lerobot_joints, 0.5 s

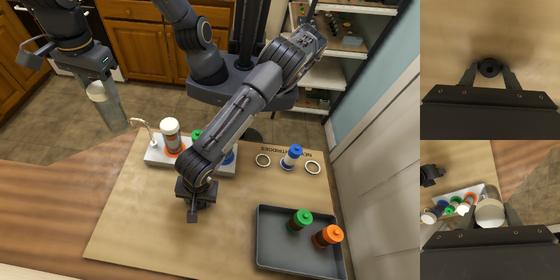R joints 13 20 17 72 -26 89 -168, 488 -322 317, 0 0 -100, -16 -99 0, 56. L joints -28 79 -5 43 -14 67 34, 598 -81 22, 0 0 -100, 2 -100 0, 53. Torso joints 523. Base. Camera 814 -12 660, -58 -9 -81, -17 98 1
{"right_j1.pos": 13.4, "right_j2.pos": 19.9, "right_j3.pos": 16.5, "right_j4.pos": 72.2, "right_j5.pos": -25.6, "right_j6.pos": 89.2, "right_j7.pos": -167.9, "right_grip.pos": 51, "left_j1.pos": -27.7, "left_j2.pos": 79.2, "left_j3.pos": -4.7, "left_j4.pos": 43.1, "left_j5.pos": -14.3, "left_j6.pos": 67.2, "left_j7.pos": 34.2, "left_grip.pos": 48, "t1.pos": 523.5, "forward.pos": 0.0, "left.pos": 0.0, "turn_left.pos": 0.0}

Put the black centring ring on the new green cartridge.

{"right_j1.pos": 13.4, "right_j2.pos": 19.9, "right_j3.pos": 16.5, "right_j4.pos": 72.2, "right_j5.pos": -25.6, "right_j6.pos": 89.3, "right_j7.pos": -167.9, "right_grip.pos": 42, "left_j1.pos": -27.9, "left_j2.pos": 79.0, "left_j3.pos": -4.7, "left_j4.pos": 42.2, "left_j5.pos": -14.2, "left_j6.pos": 68.7, "left_j7.pos": 34.0, "left_grip.pos": 29, "t1.pos": 523.6, "forward.pos": 0.0, "left.pos": 0.0, "turn_left.pos": 0.0}
